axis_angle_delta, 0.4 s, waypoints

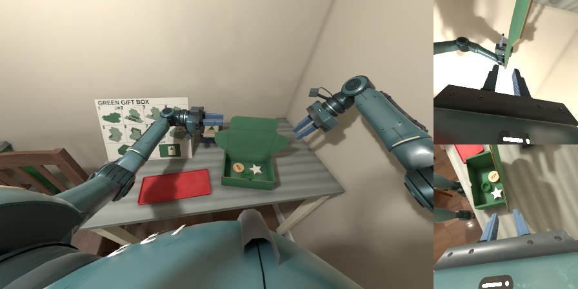R 598 -204 996, -5 50 -86, 100 9 -1, 32. L 573 103 1030, 9 -100 2, 100 9 -1, 30. Base. Head 12 45. Camera 109 17 1366, 69 15 -71, 21 -98 0

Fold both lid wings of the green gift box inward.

right position: -0.1 2.5 -3.3
left position: 0.2 -4.0 0.0; rotation: -0.31 0.62 -0.72 0.1; gripper: 0.0
base: 0.0 0.0 0.0
head: 0.1 0.0
